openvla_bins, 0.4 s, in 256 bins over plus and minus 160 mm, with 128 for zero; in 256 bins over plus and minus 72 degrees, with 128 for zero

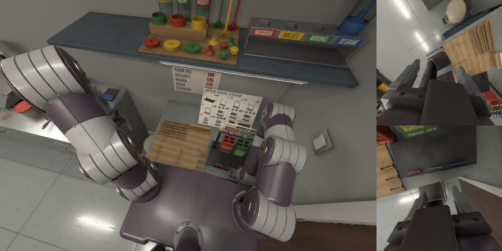R 274 290 802, 7 33 94, 95 27 -16, 64. L -336 31 677, -1 53 85, 81 -49 31, 94. Base. Camera 981, 0 -53 -85

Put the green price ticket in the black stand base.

done
